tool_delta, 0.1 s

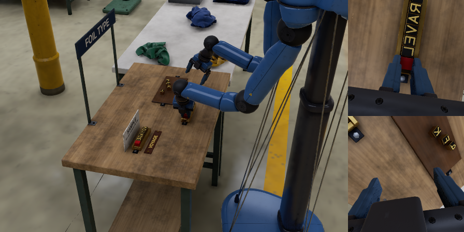R 94 1061 1900, -33 93 18, -70 -37 61, 94. L 40 1129 1655, 11 90 41, 97 0 -26, 21. Base. Camera 1171, -1 57 82, 100 2 0

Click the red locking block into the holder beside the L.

R500500500 L500500500500500500515 B500500500
